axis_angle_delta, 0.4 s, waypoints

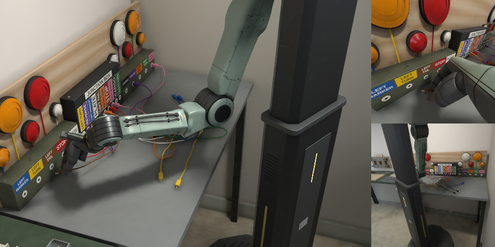R 345 535 73, 22 46 -86, 90 -44 0, 1, tips 19 42 149, 22 69 151, 8 54 76, -14 52 68. Base. Camera -670 940 880, 63 -56 -54, -67 -74 -1

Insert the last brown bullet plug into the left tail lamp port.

position: 1.4 -0.4 0.0; rotation: -0.02 0.00 -1.00 17.3; gripper: 0.0; thumb: 0.2 1.4 -0.4; index: 0.2 -1.4 -0.4; middle: 0.0 -0.1 0.0; ring: 0.0 0.0 0.0
base: 0.0 0.0 0.0
